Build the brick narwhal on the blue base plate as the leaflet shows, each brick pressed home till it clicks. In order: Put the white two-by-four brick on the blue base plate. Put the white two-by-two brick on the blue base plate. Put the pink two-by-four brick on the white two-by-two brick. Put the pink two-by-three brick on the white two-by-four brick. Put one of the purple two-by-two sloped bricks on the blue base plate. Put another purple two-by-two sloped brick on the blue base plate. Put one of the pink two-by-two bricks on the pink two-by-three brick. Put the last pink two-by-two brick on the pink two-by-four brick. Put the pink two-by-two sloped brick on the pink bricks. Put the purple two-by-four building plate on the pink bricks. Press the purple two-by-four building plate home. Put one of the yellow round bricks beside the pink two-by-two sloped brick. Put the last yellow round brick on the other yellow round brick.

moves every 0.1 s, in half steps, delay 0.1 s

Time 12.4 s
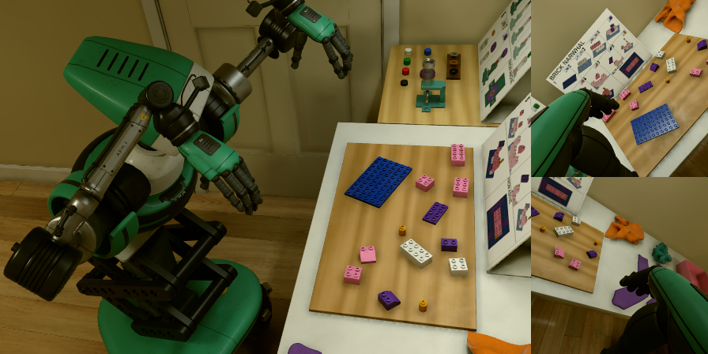C540 R458681455499600500585501448096t515488623i521606624m504606625r487607622l472604602e386668410 L506668538499600501414499551096t515512623i521394624m504394625r487393622l472396602e485678612

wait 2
R500502500 L500502500
Re493490498 Le494492508
Re487482500 Le490486514
R500498500e483476500 L498498501e486480520
Re485480499 Le486482520
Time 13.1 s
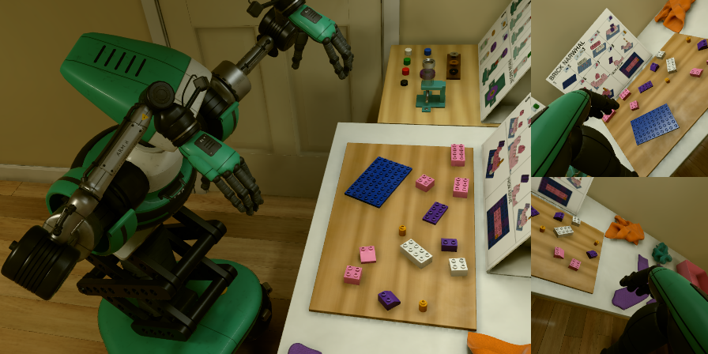C540 R459680455499600500586501448096t515488623i521606624m504606625r487607622l472604602e385666410 L506668538500600500414499551096t515512623i521394624m504394625r487393622l472396602e484677613

R502502499e483474500 L502502499e482476521
Re481470500 Le483474523
Re479466501 Le481470524
Re479464501 L500500500e477466525
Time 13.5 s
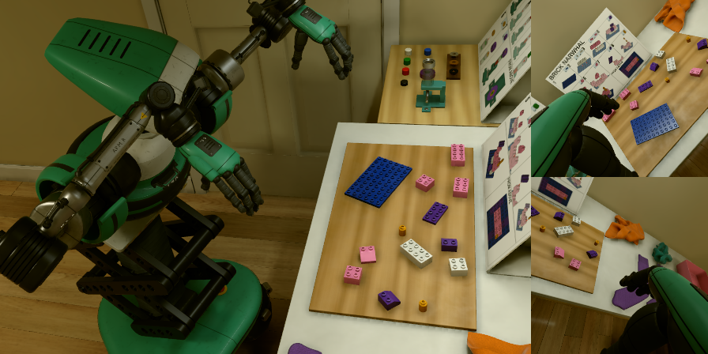C540 R459681455499600500586501448096t515488623i521606624m504606625r487607622l472604602e381661410 L506669538499600501414499551096t515512623i521394624m504394625r487393622l472396602e481672617

Re482464502 Le476466523
Re482462502 Le478466522
Re482462504 L500500500e477464521
R500498500e484464503 Le479464520
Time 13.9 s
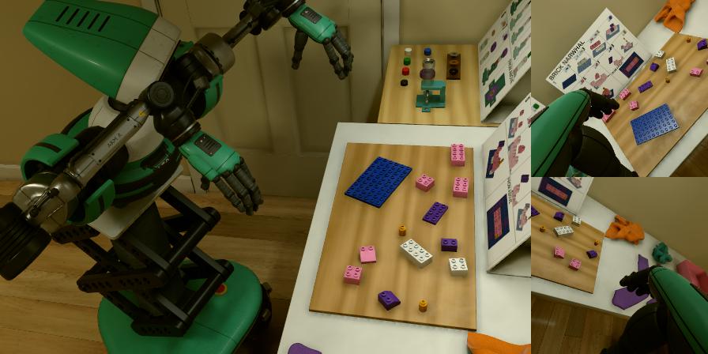C540 R458681455499600500586501448096t515488623i521606624m504606625r487607622l472604602e377653410 L506669538499600501414499551096t515512623i521394624m504394625r487393622l472396602e476665622

Re487464505 Le481464517
Re487464505 Le482466517
R500500500e489468504 L500500500e484468514
Re491472503 L500498500e485472512
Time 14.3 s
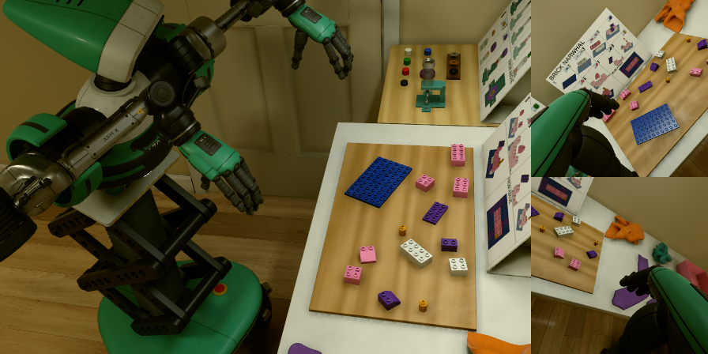C540 R458681455499600500586501448096t515488623i521606624m504606625r487607622l472604602e374645411 L506669538499600501414499551096t515512623i521394624m504394625r487393622l472396602e472658626

Re492476503 Le488476508
R500498500 L500498500e490480508
R500496500 Le492484507
hold
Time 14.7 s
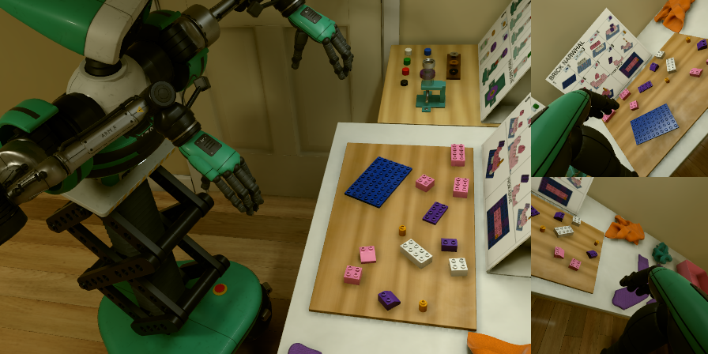C540 R458681455499600500586501448096t515488623i521606624m504606625r487607622l472604602e373640412 L506669538499600501414499551096t515512623i521394624m504394625r487393622l472396602e470652628

L500496500
hold
hold
hold
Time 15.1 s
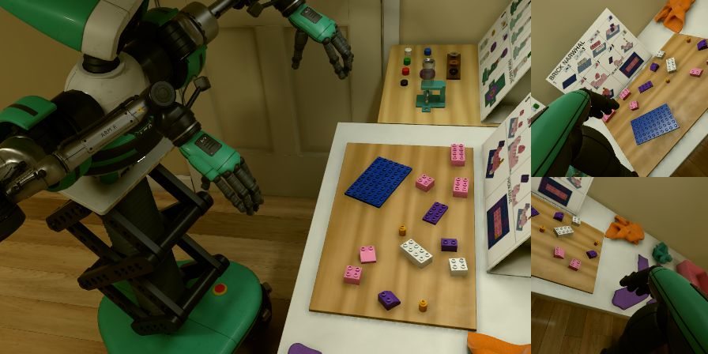C540 R459681455499600500586501448096t515488623i521606624m504606625r487607622l472604602e373639412 L506669538499600501414499551096t515512623i521394624m504394625r487393622l472396602e469651628

L498498501
B502500502
B507500506
B514499512
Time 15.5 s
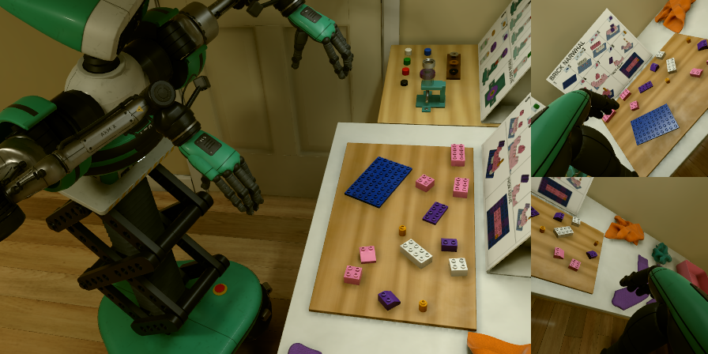C540 R459681455499600500586501448096t515488623i521606624m504606625r487607622l472604602e373639412 L506668538499600501414499551096t515512623i521394624m504394625r487393622l472396602e469651628

B520499519
B526499525
B531499529
B535499533
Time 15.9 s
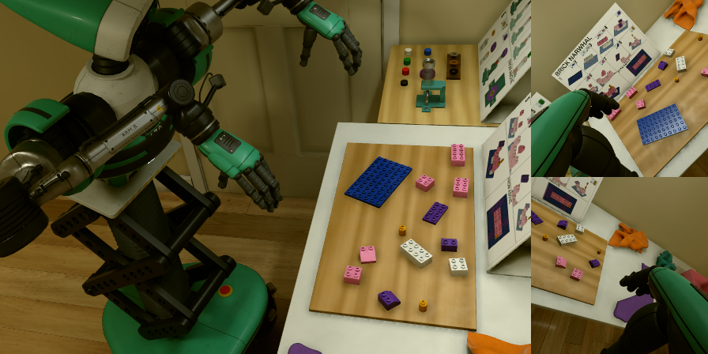C540 R469681455499600500588501453096t515488623i521606624m504606625r487607622l472604602e386639408 L512668540499600501412499547096t515512623i521394624m504394625r487393622l472396602e471651629

B538500536
B540499537
B540499537
B539499536
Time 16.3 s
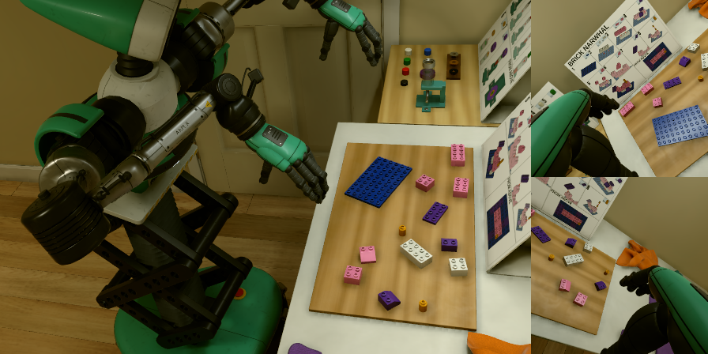C540 R491681457499600500592501462096t515488623i521606624m504606625r487607622l472604602e412639401 L525668546499600500407499538096t515512623i521394624m504394625r487393622l472396602e475651630

B536499533
B532499530
B527500525
B522499520
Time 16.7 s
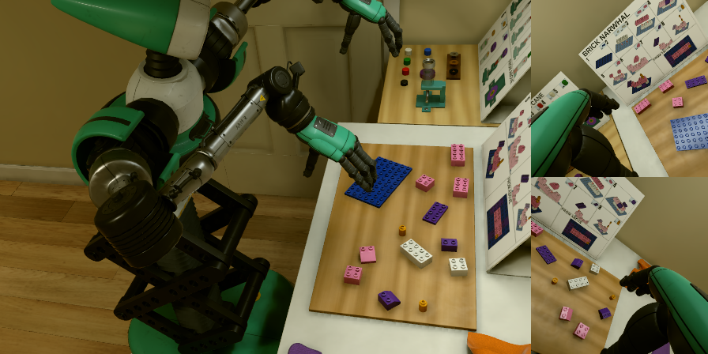C540 R511681460499600500596501471096t515488623i521606624m504606625r487607622l472604602e438639397 L536669552499600500404499528096t515512623i521394624m504394625r487393622l472396602e478651631

B515499514
B508500508
hold
hold
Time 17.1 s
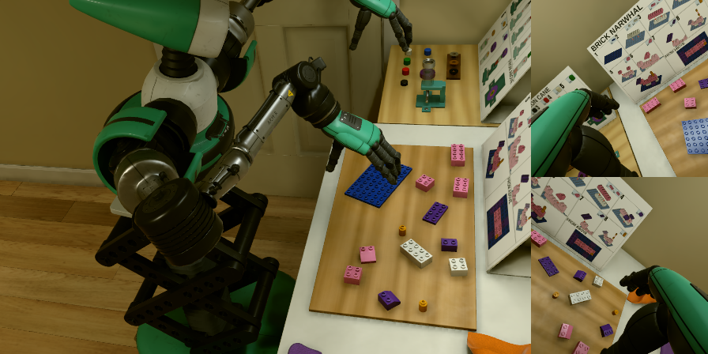C540 R520681462499600500597501475096t515488623i521606624m504606625r487607622l472604602e450639397 L541669556499600500403499524096t515512623i521394624m504394625r487393622l472396602e479651632

hold
hold
hold
hold
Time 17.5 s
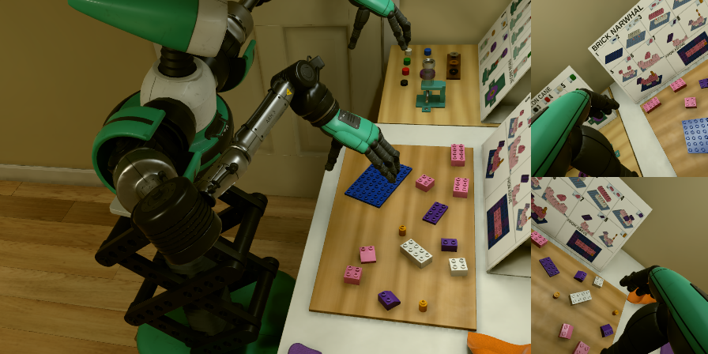C540 R520681463499600500597501476096t515488623i521606624m504606625r487607622l472604602e450639397 L541668556499600500403499524096t515512623i521394624m504394625r487393622l472396602e479651632

Li501500500r500511501l500502501
Li502500500m501500500r500542494l502524507
Li502500500m502500500r502563467l506554496
Lr503550448l507561468
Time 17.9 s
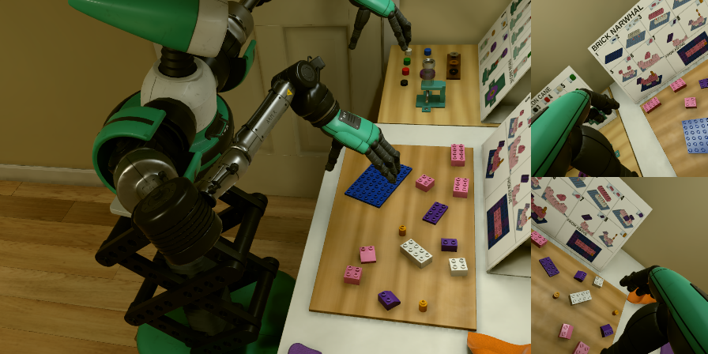C540 R520681463499600500597501475096t515488623i521606624m504606625r487607622l472604602e450639397 L541668556499600500403499524096t515512623i522395624m504394625r487411622l472403606e479651632

Ll505538455
Ll501511465
Ll500500486
Li501502501r500499495l500498494
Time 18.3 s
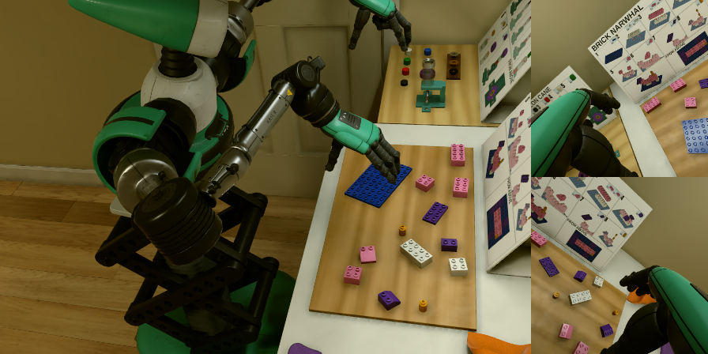C540 R520681463499600500597501475096t515488623i521606624m504606625r487607622l472604602e450639397 L541668556499600500403499524096t515512623i523394624m506394625r490460572l479463570e479651632

R497496484 L500498483500496500500t500494501i500509501m500506500
R493492460 L502494457500490500500t500489501i500514501m500512500
R487494431 L504496427500482500500t500488501i500512500m500512500r500500499
R482500407 L505500403500476500500t500487500i500510500m500512500
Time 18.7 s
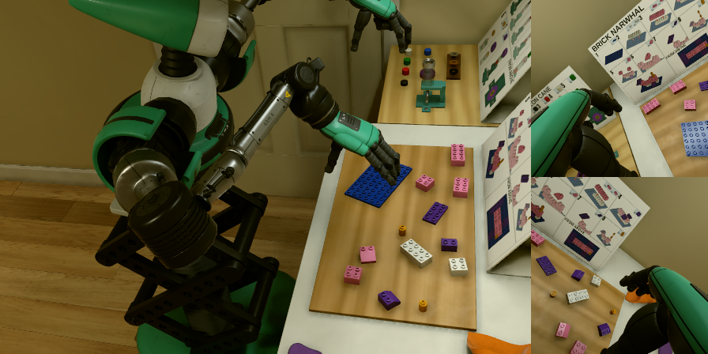C540 R519680459499600500597501475096t515488623i521606624m504606625r487607622l472604602e447640395 L541668553499600500402499521089t515506624i523404626m506400625r490459566l478461560e483649630

R479510391 L505508386500472500500t500488500i500511500m500512500e577436416
R476516383499500498500 L505514380500470500500t500487500i500511500m500512500e577436397
R477528385 L506520377499470498500t500488500i500509500m500512500e572446384
R478540387 L505526380499470498500t500494500i500501500m500502500l500500499e564456372
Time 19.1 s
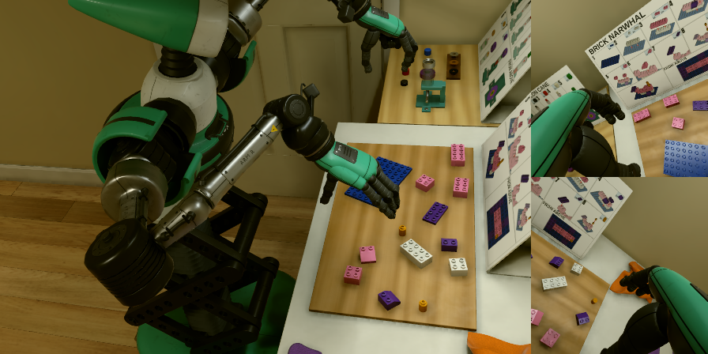C540 R516681441499600500597501476096t515488623i521606624m504606625r487607622l472604602e429650388 L543669533499600500400499504062t515492624i523417626m506414625r490460566l479461560e498636613

R482554400 L506532382499470498500t501483498i500507499m500507498r500500497l500500498e553468367
R484564419 L506538382498472501500t500499500i500502500m500503500r499500500l500501500e542480365
R490568446 L506548384498472501500t500493499i500506499m500506499r499500500l501500500
R494562470 L506554388499472498500t499506501i500499500m500500501r500500502l501500501
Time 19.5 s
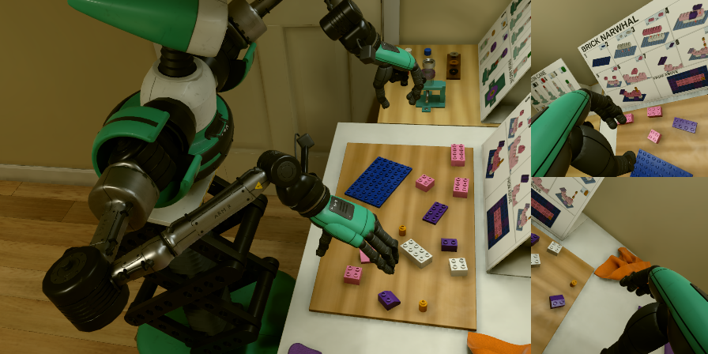C540 R512691419500600500597500476096t515488623i521606624m504606625r487607622l472604602e412659387 L544675508499600501402500482039t515478624i523424625m506423624r490460565l478461559e510629585

R498542488 L506564394499474498500
R499520498 L506572401497476499500e506530377
L505580409497478499500t500502500
L503590418499480498500i500499500
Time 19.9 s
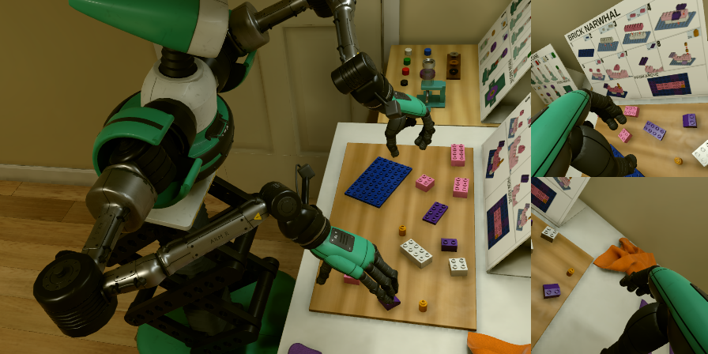C540 R510702413500600500597500476096t515488623i521606624m504606625r487607622l472604602e408662387 L546689482499600500408499461042t515482625i523424625m506424625r490460566l479461560e514633558

L505600428499482498500e496578408
L505608441497486499500e499602430
L504610456498490501500e497616450
L503608472498492501500e495616466
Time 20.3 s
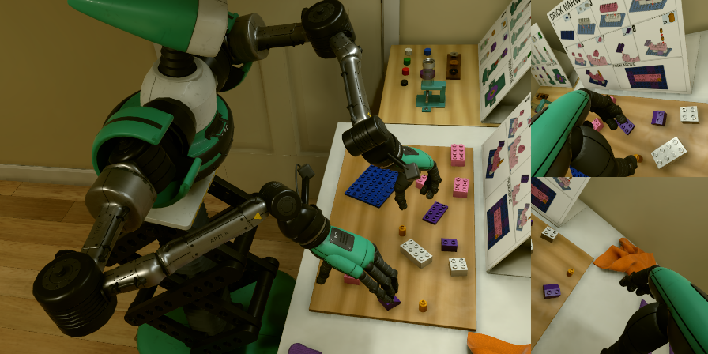C540 R510702413500600500597500476096t515488623i521606624m504606625r487607622l472604602e408662387 L546710467500600500414500449043t515483624i523424625m506424625r490460566l479461560e513649538

L503592484e492598482
L502576495499498498500e491580493
L502548499e494552500
L501522502
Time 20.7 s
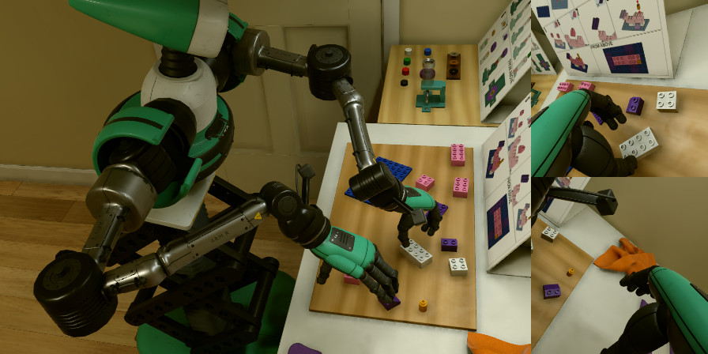C540 R510702413500600500597500476096t515488623i521606624m504606625r487607622l472604602e408662387 L547729462499600500416499446044t515483624i523424625m506424625r490460566l479461560e511670532

L501504502
hold
hold
L498506501
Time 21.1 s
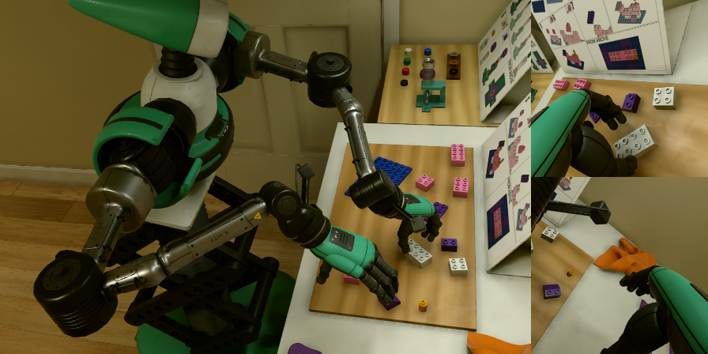C540 R510702413500600500597500476096t515488623i521606624m504606625r487607622l472604602e408662387 L547732462500600500416500446044t515483624i523424625m506424625r490460566l479461560e511673532

L498518501
L499526503
L499530503t500499500m500501500
L500526500t500495500i500504500m500505500
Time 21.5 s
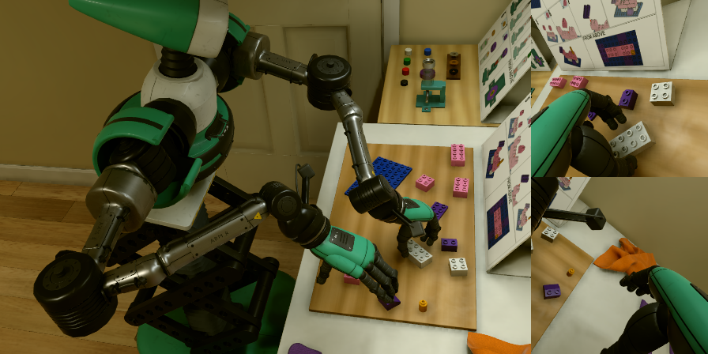C540 R510702413500600500597500476096t515488623i521606624m504606625r487607622l472604602e408662387 L546736463500600500416500446044t515483624i523424625m506424625r490460566l479461560e511674532

L500514500
L500504500t500495500i500504500m500505500
Lt500496500i500504500m500505500
Lt500496500i500504500m501505500
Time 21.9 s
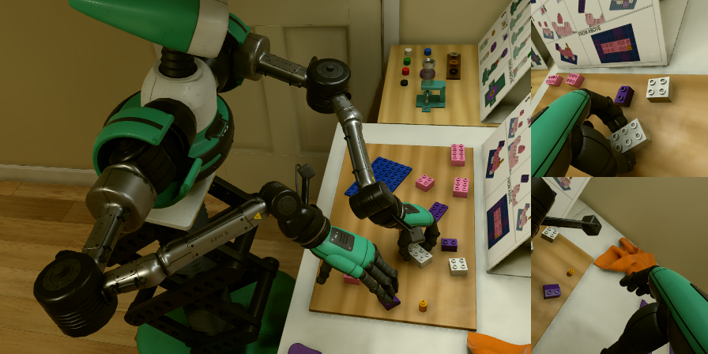C540 R510702413500600500597500476096t515488623i521606624m504606625r487607622l472604602e408662387 L546739463500600500416500446034t515478624i523427625m506429625r490460566l479461560e510676532

Lt500496500i500504500m501505500
Lt500501500i500504500m500500499
L499482503500502500500i500504500
L498458505500504500500t500497499i500499500m500502499
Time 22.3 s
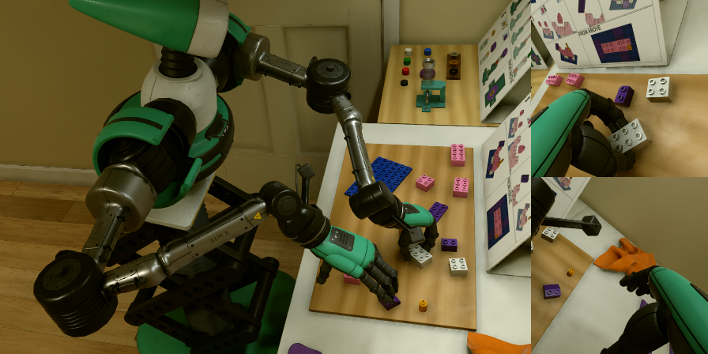C540 R510702413500600500597500476096t515488623i521606624m504606625r487607622l472604602e408662387 L546739463500600500416500446030t515477625i524432625m506432625r490460566l479461560e510676532

L493440528500518500500t502482496i499504499m500509498r500500498l500500499
L485438560500538500500t503470491i499510497m499514496r500500497l500500497e547460600
L478446590500556500500t504465487i498516495m499517493r500500497e550458644
L472460609501568502500t503467487m499518492r500500497l501500497e536464670
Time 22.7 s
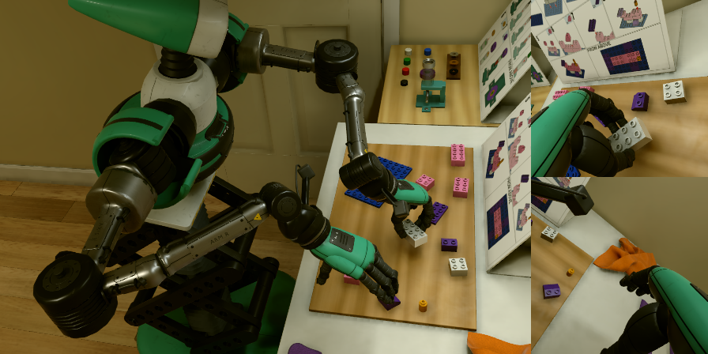C540 R510702413500600500597500476096t515488623i521606624m504606625r487607622l472604602e408662387 L544727471500600500407500463026t516474624i523432625m506433625r490460564l479461558e516671543

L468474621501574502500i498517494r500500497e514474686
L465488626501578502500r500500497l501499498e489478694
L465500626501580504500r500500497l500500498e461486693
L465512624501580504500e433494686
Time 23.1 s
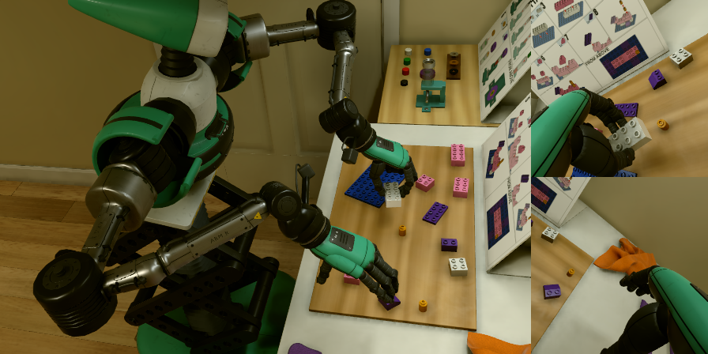C540 R510702413500600500597500476096t515488623i521606624m504606625r487607622l472604602e408662388 L537723495500600500401500516025t516473624i523433625m506433625r490460561l479460555e519664580

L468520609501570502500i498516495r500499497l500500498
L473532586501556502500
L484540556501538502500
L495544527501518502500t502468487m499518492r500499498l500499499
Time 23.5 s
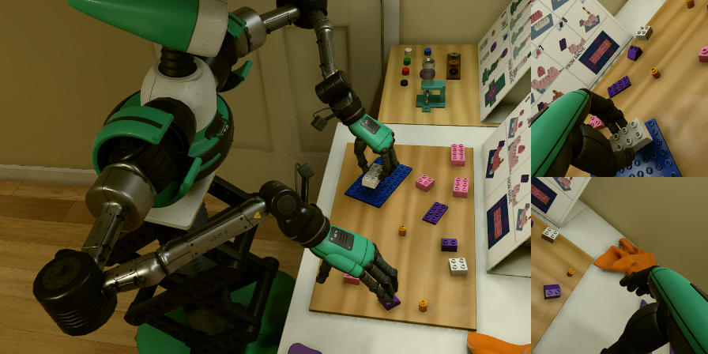C540 R510702413500600500597500476096t515488623i521606624m504606625r487607622l472604602e408662387 L531728516498600501419498558020t516470624i523435624m506435624r490459558l479460553e505664612

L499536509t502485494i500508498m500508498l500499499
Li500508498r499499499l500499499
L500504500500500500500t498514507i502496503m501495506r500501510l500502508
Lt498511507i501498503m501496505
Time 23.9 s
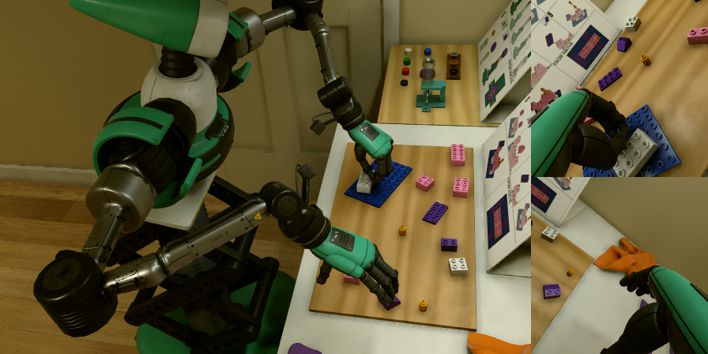C540 R510702413500600500597500476096t515488623i521606624m504606625r487607622l472604602e408662387 L531734518498600501421498562000t517451618i523443623m506448621r490458557l478459552e501667616

Lt498508506i500500502m500499504
Lt499500502i500504500m500503501
L498498501500498500500t499506501i500500499m500496500
L494480506500488500500t500514500i500493500m500489500
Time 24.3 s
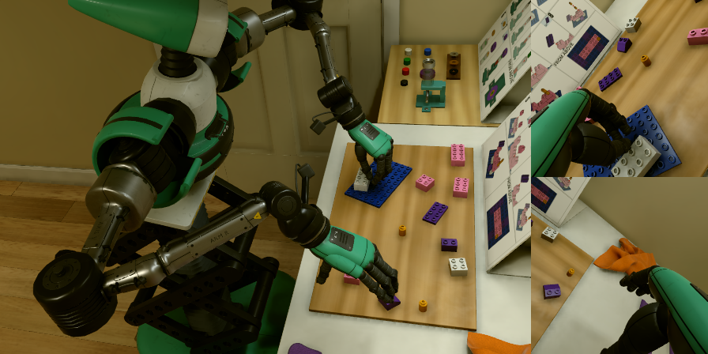C540 R510702413500600500597500476096t515488623i521606624m504606625r487607622l472604602e408662387 L531733518498600501421498562000t515460625i524443625m506447626r490460566l478461560e501667616

L486464513499474498500t500520499i500486500m500484500
L477470521499456496500t500518499i500483500m500483500
L474490524499448496500i500488500m500488500e507500491
L482502517499464498500t500505500
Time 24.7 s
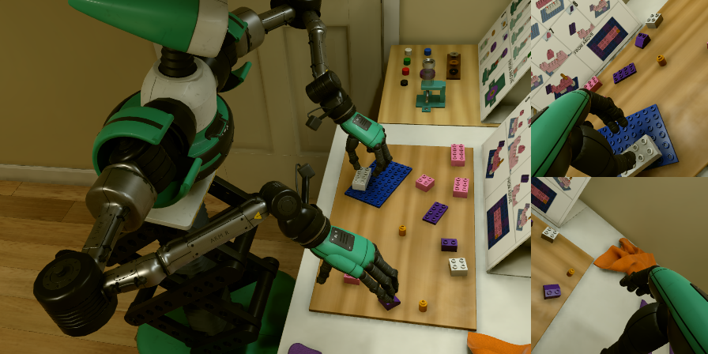C540 R510702413500600500597500476096t515488623i521606624m504606625r487607622l472604602e408662387 L528728520499600500412499547032t515478624i524430625m506430625r490459566l478461560e501666617

L494502506
hold
hold
L496514506500504500500
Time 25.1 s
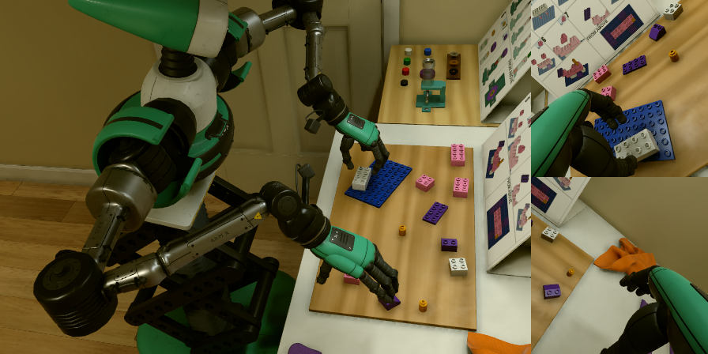C540 R510702413500600500597500476096t515488623i521606624m504606625r487607622l472604602e408662387 L526729523500600500405500532044t515483624i524424625m506424626r490459566l478461560e502666616

L493528509500508500500
L494534506
L497532503t500497500i500503500m500503500
L500522500t500495500i500505500m500506500
